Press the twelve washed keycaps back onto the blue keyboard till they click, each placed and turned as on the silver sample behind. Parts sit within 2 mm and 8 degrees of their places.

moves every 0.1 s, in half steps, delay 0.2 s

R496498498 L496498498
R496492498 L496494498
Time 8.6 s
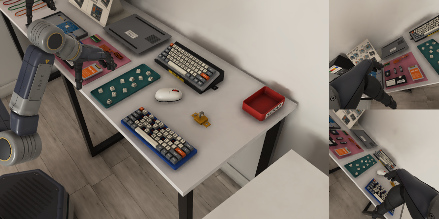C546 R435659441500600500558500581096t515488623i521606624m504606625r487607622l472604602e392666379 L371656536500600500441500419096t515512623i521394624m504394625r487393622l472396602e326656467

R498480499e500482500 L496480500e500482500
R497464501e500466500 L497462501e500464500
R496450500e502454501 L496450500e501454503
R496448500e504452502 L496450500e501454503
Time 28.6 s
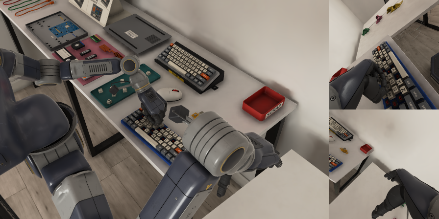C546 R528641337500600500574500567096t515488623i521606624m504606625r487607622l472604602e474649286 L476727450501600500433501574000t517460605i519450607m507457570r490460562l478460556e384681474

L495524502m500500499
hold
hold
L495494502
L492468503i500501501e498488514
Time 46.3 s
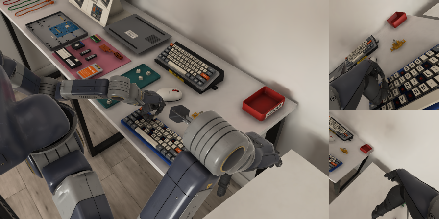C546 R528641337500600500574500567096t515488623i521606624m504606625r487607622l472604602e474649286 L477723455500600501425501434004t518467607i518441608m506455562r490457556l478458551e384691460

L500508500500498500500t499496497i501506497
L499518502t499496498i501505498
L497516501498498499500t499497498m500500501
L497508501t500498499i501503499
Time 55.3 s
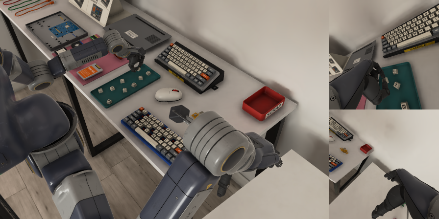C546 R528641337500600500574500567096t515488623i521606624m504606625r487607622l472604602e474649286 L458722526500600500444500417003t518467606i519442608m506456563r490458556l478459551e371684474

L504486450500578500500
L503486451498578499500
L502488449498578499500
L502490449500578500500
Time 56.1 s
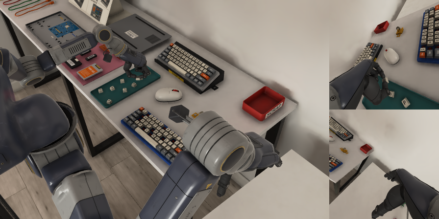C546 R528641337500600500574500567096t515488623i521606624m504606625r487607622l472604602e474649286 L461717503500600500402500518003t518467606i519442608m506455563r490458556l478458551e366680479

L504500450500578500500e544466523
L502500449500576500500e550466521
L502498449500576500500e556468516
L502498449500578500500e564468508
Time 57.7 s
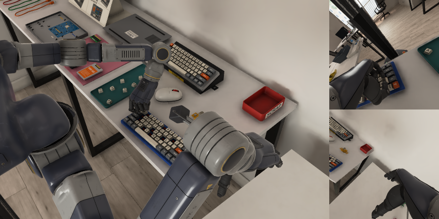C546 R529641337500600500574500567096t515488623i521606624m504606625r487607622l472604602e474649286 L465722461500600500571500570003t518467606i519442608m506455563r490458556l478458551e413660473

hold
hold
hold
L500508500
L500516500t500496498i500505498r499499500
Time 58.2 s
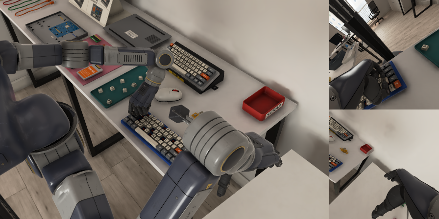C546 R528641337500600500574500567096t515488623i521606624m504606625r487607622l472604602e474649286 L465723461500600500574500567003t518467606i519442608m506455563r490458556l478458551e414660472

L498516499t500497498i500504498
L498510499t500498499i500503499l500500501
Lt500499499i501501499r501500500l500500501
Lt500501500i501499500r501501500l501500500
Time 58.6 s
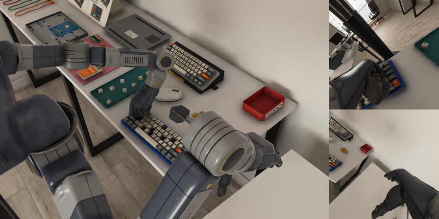C546 R529641337500600500574500567096t515488623i521606624m504606625r487607622l472604602e474649286 L466726461500600500574500567003t518467606i518442608m506455563r490457556l478458551e415660470

Lt500503500i500497500l500500499
Lt500505501i500496500
Li499494500m500501505r500501502l500501501
Lt500502500m500502507r500501506l501502506
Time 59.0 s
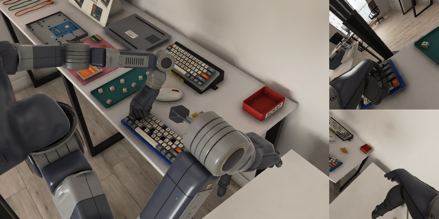C546 R528641337500600500574500567096t515488623i521606624m504606625r487607622l472604602e474649286 L466726461500600500574500567005t518468606i519440608m506455563r491458556l478458551e415660470

Lm500501509l501502504
Lm500500506r499501504l501502504
Lm500499504r499500502l500501504
Lt500496500i500505500m500500503r500501505l500500505
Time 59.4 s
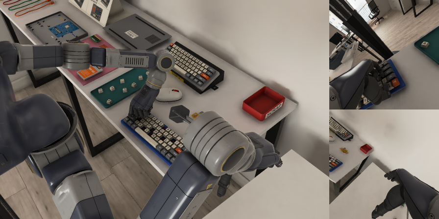C546 R529641337500600500574500567096t515488623i521606624m504606625r487607622l472604602e474649286 L466726461500600500574500567010t518471606i518435608m506457571r491459561l478460555e415660470

L496492500t500495500m500500502r500500504
L496486498i500506500
L502478494i501506499
L504474491i501506500
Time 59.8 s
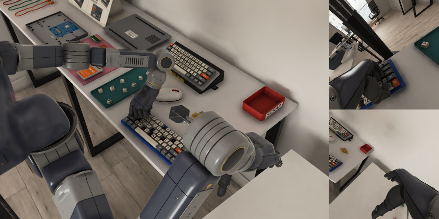C546 R529641337500600500574500567096t515488623i521606624m504606625r487607622l472604602e474649286 L466725461500600500574500567004t518467606i518439608m506457574r490460566l478461560e415660471

L503480493t500499500i501505500e506486502
L499490497t499498500i500505500
L498496499t499497500i500504499
Lt500496500
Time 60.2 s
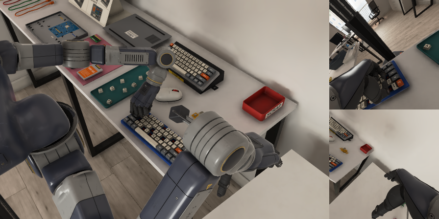C546 R529641337500600500574500567096t515488623i521606624m504606625r487607622l472604602e474649286 L467721459500600500574500567000t518465606i519445608m506457574r490460566l478461560e415658471

Lt500496500
Lt500496500
L496502500t500496500i500501500
L495518502t500500499
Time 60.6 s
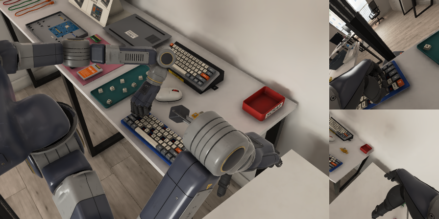C546 R529641337500600500574500567096t515488623i521606624m504606625r487607622l472604602e474649286 L467721459500600500574500567000t517462607i519448608m506457574r490460566l478461560e415658471

L491532505t501498499i501503499m500500498r500500499l501500498
L492526503t501498498m500500497r500500497l501500497
L495514502m500500497
L498512499m500500497r500500497l500500497
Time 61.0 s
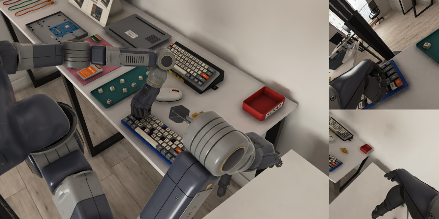C546 R529641337500600500574500567096t515488623i521606624m504606625r487607622l472604602e474649286 L466726460500600500574500567000t517461606i519448608m506457573r490460565l479461559e415660470

L497516501m500500497r500499498
L497520501r500499498l500499498
L497524501
L497524501
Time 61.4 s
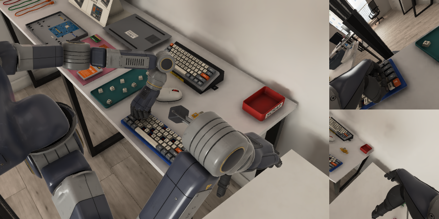C546 R528641337500600500574500567096t515488623i521606624m504606625r487607622l472604602e474649286 L466727460500600500574500567000t518460605i520449606m506457569r490459562l479461556e416660469

hold
hold
L497496501
L497470503500498500500t500498501
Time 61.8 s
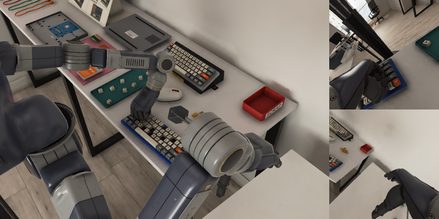C546 R528641337500600500574500567096t515488623i521606624m504606625r487607622l472604602e474649286 L466727460500600500574500567000t518460604i520449605m506457569r490459561l479460555e416660469

L490456509500494500500t500501501i499498501m500500501r500500501l500501501
L478460517501486498500t500507500i499491500m500500503r500500502l500500502
L452472540499466497500t500509500i498486500m500500505l500500503e434510552
L428484567498446499500t500510501i498488500m500500502r500500502e400522561
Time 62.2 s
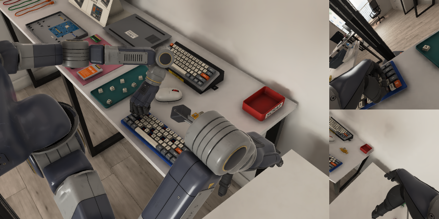C546 R529641337500600500574500567096t515488623i521606624m504606625r487607622l472604602e474649286 L465720462500600501571499571000t518462606i519447608m506457570r490459562l478460556e411660474

L415494581497436501500m500500502r500500502e383530554
L414498583500434500500t500503500m500500502r500500502l500500501
L415498581500434500500
L416500579500434500500r500501501l500501501
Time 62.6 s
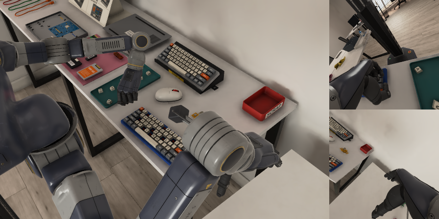C546 R528641337500600500574500567096t515488623i521606624m504606625r487607622l472604602e474649286 L448718478501600500533499594010t518471607i517435608m506457573r490459564l478460558e387666486

L416508579500436500500r500501501
L418518580500438500500e410520492
L426524571500444500500e424514489
L437524560499452502500
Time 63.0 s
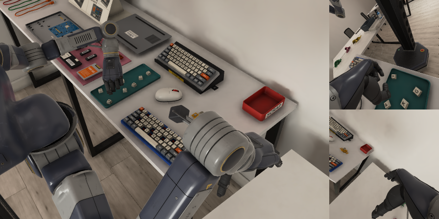C546 R528641337500600500574500567096t515488623i521606624m504606625r487607622l472604602e474649286 L430720495501600500485500599011t518471606i517434608m506457575r490460566l478461559e364673485

L459522539500468500500
L478520521500484500500
L491512507
hold
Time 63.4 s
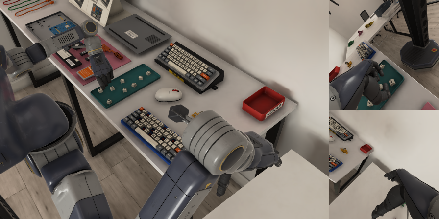C546 R528641337500600500574500567096t515488623i521606624m504606625r487607622l472604602e474649286 L421725504501600500460500592011t518471606i517434608m506457575r490460566l478461559e355675482

L498500499502500501500
hold
hold
L492512494
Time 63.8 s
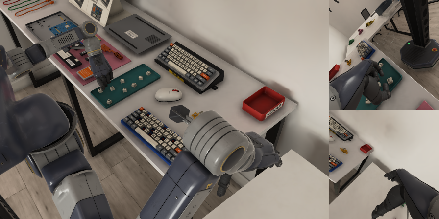C546 R528641337500600500574500567096t515488623i521606624m504606625r487607622l472604602e474649286 L420726505500600500459500591011t518471606i517434608m506457575r490460566l478461559e355675482

L487524490
L490524493500502500500
L496518498t500496500i501504500
L499510497t500495500i501505500
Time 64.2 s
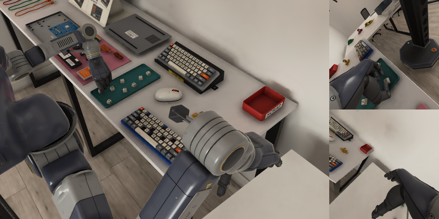C546 R528641337500600500574500567096t515488623i521606624m504606625r487607622l472604602e474649286 L419730504500600500460500592011t518471606i517434608m506457575r490460566l478461559e354677481

hold
Li500505500
Li500505500
Lt500499500i500505500
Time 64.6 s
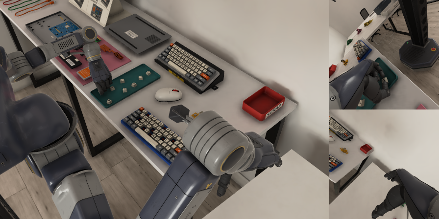C546 R528641337500600500574500567096t515488623i521606624m504606625r487607622l472604602e474649286 L419731503500600500460500592003t518467606i518439608m506457575r490460566l478461559e355677480

Lt500502499i500501499l501500500
Lt500498498i500502498m500500498r500500499l501500499
Lt501496497i501504497m500500497r500500497l501500497
Lt501494498m500500497
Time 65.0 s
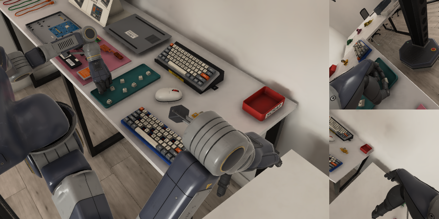C546 R528641337500600500574500567096t515488623i521606624m504606625r487607622l472604602e474649286 L419731503500600500460500592003t517468606i518442608m506457574r490460566l479461559e355677480

Lt500494498i501506497m500500497r500500497
Li501507497m500500497r500500497l501500498
Lm500500497l501499498
Lm500500497r500500497l500499498
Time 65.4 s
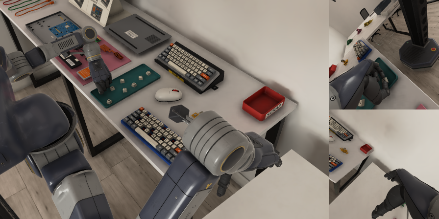C546 R528641337500600500574500567096t515488623i521606624m504606625r487607622l472604602e474649286 L419731503500600500460500592003t518467606i518441608m506457570r490460562l479461556e355677480

L497498501t500494497m500500497r500500497l500500498
L497486501
L500474500m500500497r500499498l500499498
L506468492501494498500
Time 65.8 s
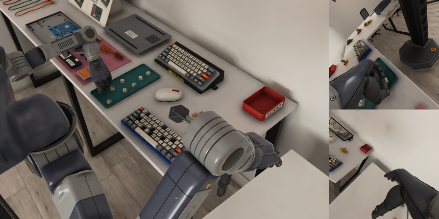C546 R528641337500600500574500567096t515488623i521606624m504606625r487607622l472604602e474649286 L419730503500600500460500592002t518467607i518442608m507457567r491460559l479460553e354677481

L515468480500484500500
L537468455500462500500m500499498r499499499l500499499
L560464432500440500500e483538458
L571466422498430499500
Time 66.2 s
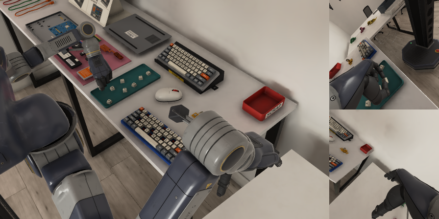C546 R528641337500600500574500567096t515488623i521606624m504606625r487607622l472604602e474649286 L423723499500600501447499585003t518467607i518442608m507457564r490459558l479459552e353680478

L571472422498430499500m500499499r500499499l500500499
L571486422500430500500
L571494422500430500500
L571498422499430497500
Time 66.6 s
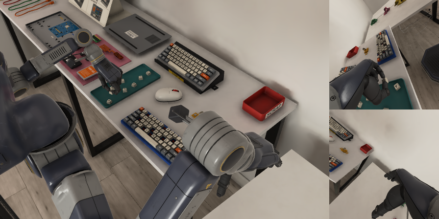C546 R528641337500600500574500567096t515488623i521606624m504606625r487607622l472604602e474649286 L439718482499600501412499547003t518467607i518442608m507455563r490458556l478458551e352689466

L571498422499430497500
L571498422500428500500
L570500423500428500500
L569502425500430500500
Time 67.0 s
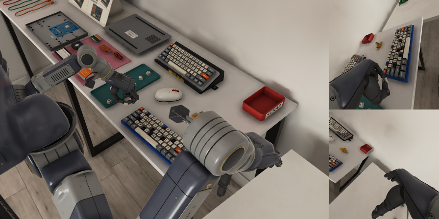C546 R528641337500600500574500567096t515488623i521606624m504606625r487607622l472604602e474649286 L455717465499600500400499497003t518467607i518442608m507455563r490458556l478458551e360697454

L566506428500432500500
L562512433501438498500e587484516
L554518440501446498500
L537520459501460498500
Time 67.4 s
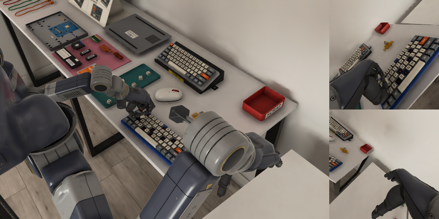C546 R529641337500600500574500567096t515488623i521606624m504606625r487607622l472604602e474649286 L470719449499600500414499450003t518467607i518442608m507455563r490458556l478458551e376696454

L519518476501478498500
L507510490501490498500
hold
L497500501
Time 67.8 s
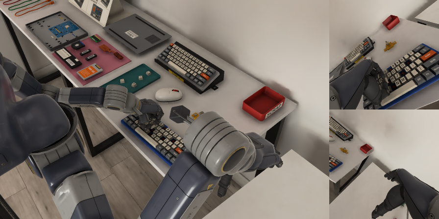C546 R529641337500600500574500567096t515488623i521606624m504606625r487607622l472604602e474649286 L476722443500600501426500433003t518467607i518442608m507455563r490458556l478458551e386694453

hold
hold
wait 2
L498500499
hold
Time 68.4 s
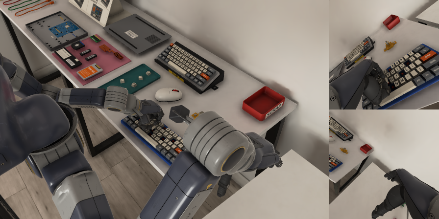C546 R528641337500600500574500567096t515488623i521606624m504606625r487607622l472604602e474649286 L476723443500600501426501433003t518467607i518442608m507455563r490458556l478458551e386694453

L497500501
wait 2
L496508500
L494518499500498500500t500496497i501505498r500499499
L496518500i501504498r500499500
L498510499t500497499i501503499
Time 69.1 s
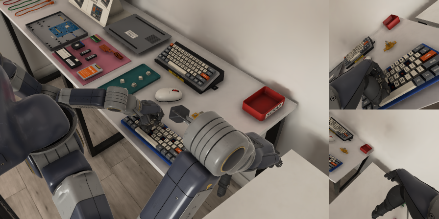C546 R529641337500600500574500567096t515488623i521606624m504606625r487607622l472604602e474649286 L476724443500600501426500433003t518467607i518442608m507455563r490458556l478458551e385694453

Lt500499500i500501500r500500501
Lt500501500i500499499r500501500
Lt500503500i499498500
Lt500504501i499496500
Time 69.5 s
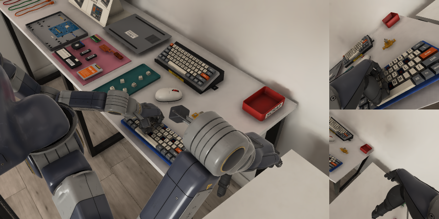C546 R529641337500600500574500567096t515488623i521606624m504606625r487607622l472604602e474649286 L476726443500600501426501433003t518467607i519442608m507455563r490457556l478458551e384695452

Lt500503500i499494500m500501504r500502502l500501503
Lm500501506r500503503
Lr500501506
Lm500500506l501502503
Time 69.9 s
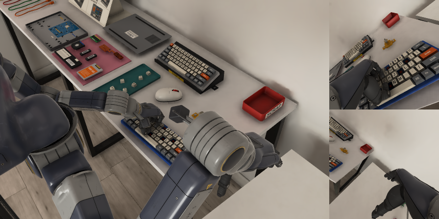C546 R528641337500600500574500567096t515488623i521606624m504606625r487607622l472604602e474649286 L476726443500600501426501433009t518470607i518437608m507456564r490459557l478459552e384695452

Lm500500505r500500503l501502503
L497496501t500496500i501504500m500500505r500500505l501501506
L497492501t500495500i501505500
L497486501i501505500
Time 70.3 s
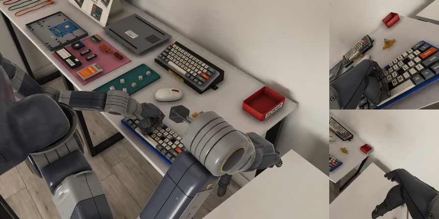C546 R529641337500600500574500567096t515488623i521606624m504606625r487607622l472604602e474649286 L476726443500600501426500433010t518470606i517435608m507456572r490460562l479461556e384695452

L493478506i500505500
L490474509i500505500
L491482507i500505500
L495490502t500498500i501505500
